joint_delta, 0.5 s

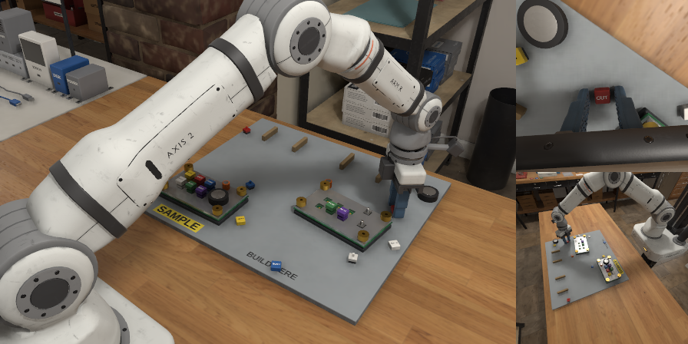R joints 15 56 73 0 51 34, 704 -168 876, 1 0 -100, -76 -65 -1, 30. Torso joints 539. Base. Camera -94 -450 1508, 64 52 -57, 63 -78 0

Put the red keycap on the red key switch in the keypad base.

R500499501500500500478 B500500500
